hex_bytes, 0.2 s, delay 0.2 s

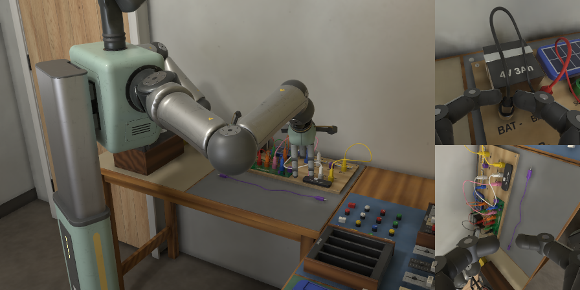R 247 566 1282, 20 71 68, -10 70 -70, 16, tips 0 -18 129, 23 102 130, 0 16 131, -23 102 129. L 114 789 1833, 66 54 52, 61 1 -79, 10, tips 0 15 128, 23 -101 130, 0 -13 130, -23 -101 130. Base. Camera 849, -1 40 92, 100 3 0

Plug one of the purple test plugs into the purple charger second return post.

7FD8007FD800800800E078008008008008008008008008008008008007EC8015DC800800800DDB8007ED7FB800800800800800800800800800800800800
